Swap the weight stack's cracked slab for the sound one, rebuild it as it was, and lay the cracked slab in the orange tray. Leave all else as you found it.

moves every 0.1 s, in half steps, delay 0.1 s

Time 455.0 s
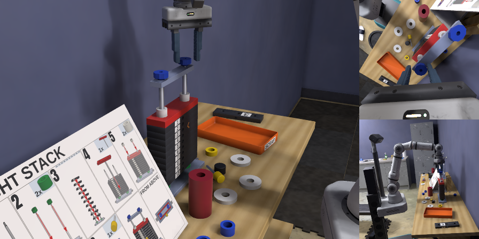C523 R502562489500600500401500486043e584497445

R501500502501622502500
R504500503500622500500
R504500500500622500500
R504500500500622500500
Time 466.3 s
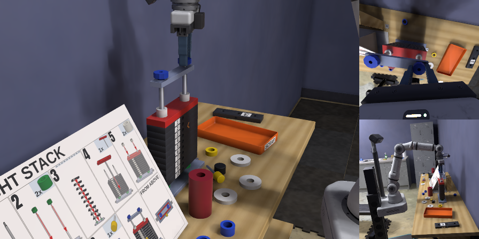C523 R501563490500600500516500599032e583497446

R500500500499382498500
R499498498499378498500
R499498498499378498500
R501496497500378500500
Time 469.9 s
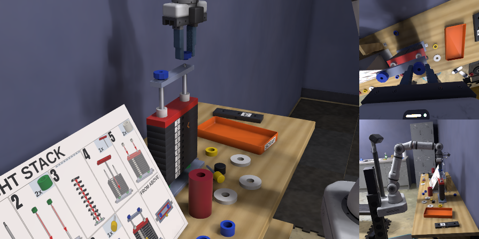C523 R501557490500600500567500574032e583497445

R526470498500526500500
R534498496500534500500
R538520494500538500500
R538530496500540500500
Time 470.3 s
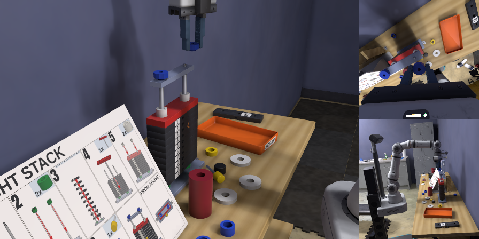C523 R506555489500600500579500561032e587496444

R538534496500540500500
R538538496500540500500
R538538494500540500500
R537538497500540500500
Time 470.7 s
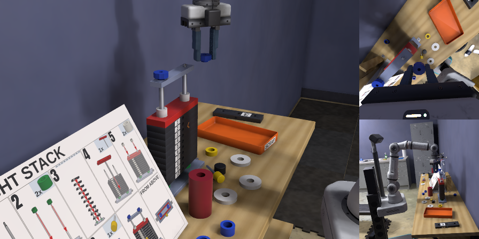C523 R515563488500600500594500533032e594494440

R535540498500538500500
R535542498500538500500
R534542496500540500500
R533542499500540500500
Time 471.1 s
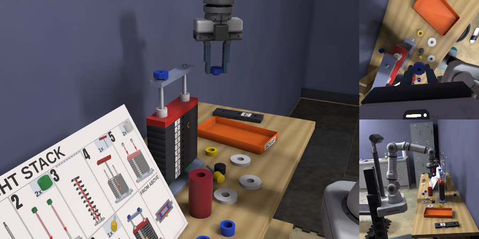C523 R522571488500600500600500506032e599493438

R533542499500538500500
R533542499500538500500
R533542499500540500500
R533542499500540500500
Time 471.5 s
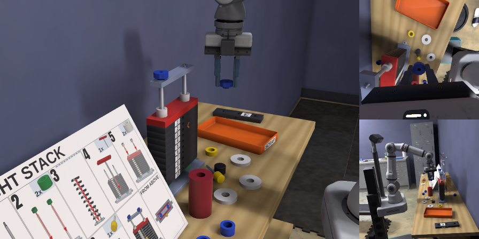C523 R528580488500600500598500479032e601493437

R533540499500540500500
R532540497500538500500
R533542499500538500500
R533544499500540500500
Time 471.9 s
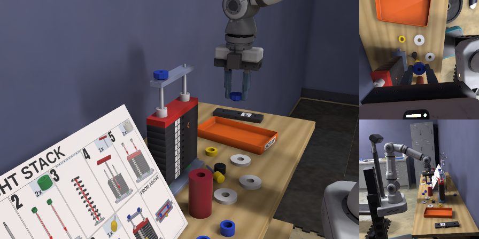C523 R535588487500600500589500454032e603493436

R533542499500540500500
R532542497500540500500
R532542497500538500500
R533542499500538500500
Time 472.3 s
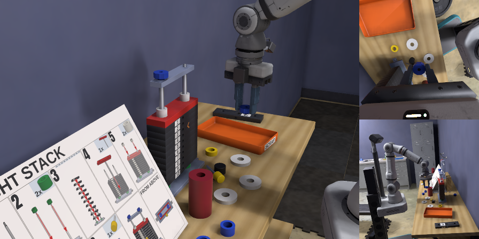C523 R541597487500600500572500431032e604493435

R533542499500538500500
R533542499500540500500
R532544497500540500500
R533544499500540500500
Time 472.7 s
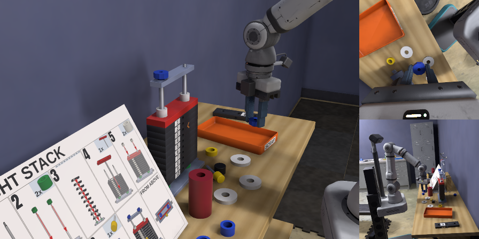C523 R548606487499600500551500414032e604493436

R533550499500538500500
R531556500500538500500
R528574497500534500500
R521590498500528500500
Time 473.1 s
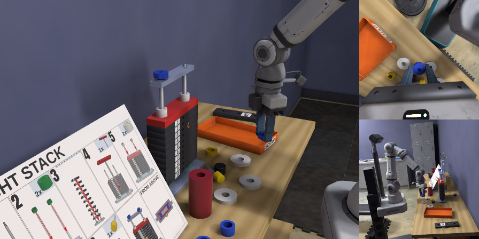C523 R554617487499600500527500404032e601493440

R515600499500516500500
R506594499
R502572499502502499500
R500550500
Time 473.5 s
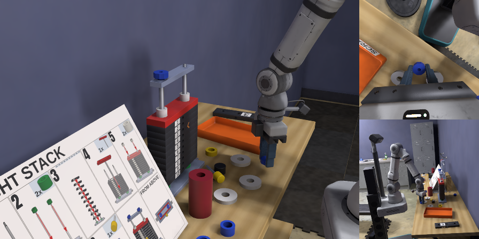C523 R556636487500600500519500402032e589497452

R500526500
hold
hold
R500502500500500500518
